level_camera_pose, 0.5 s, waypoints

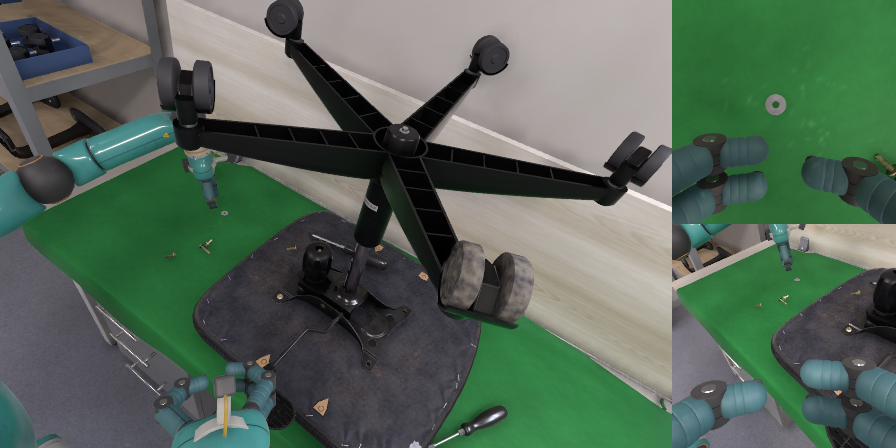R -75 477 203, -26 50 82, 96 6 27, 19, tips 0 -18 129, 12 17 131, -12 17 131. L -218 692 749, 15 99 -3, 32 -8 -95, 18, tips 0 19 129, 12 -17 130, -12 -17 130. Camera 747, 11 69 71, 99 -15 0
R481619301474550582596506527019t500500500i500500500m500500500 L445673437515599497532492405018t500500500i500500500m500500500

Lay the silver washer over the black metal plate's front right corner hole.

R481619301474550582596506527020t500499500i500501500m500501500 L448675441506600506532504405020t500501500i500499500m500499500
